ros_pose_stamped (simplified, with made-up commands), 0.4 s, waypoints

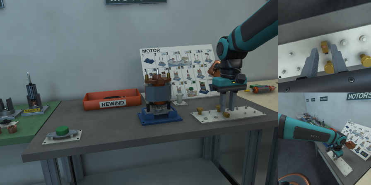R 540 -213 43, 0 0 -100, 32 95 0, 26. Base. Camera 110 379 313, 86 -43 -28, -47 -88 -6
pose: {position: {x: 0.5397, y: -0.2127, z: 0.0428}, orientation: {x: -0.160, y: -0.987, z: 0.001, w: 0.001}}
gripper: {position: 0.0257}
base: {forward: 0.0000, left: 0.0000, turn_left: 0.000}

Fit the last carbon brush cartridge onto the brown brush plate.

pose: {position: {x: 0.5397, y: -0.2130, z: 0.0259}, orientation: {x: -0.158, y: -0.987, z: -0.001, w: 0.000}}
base: {forward: -0.0001, left: -0.0002, turn_left: 0.000}
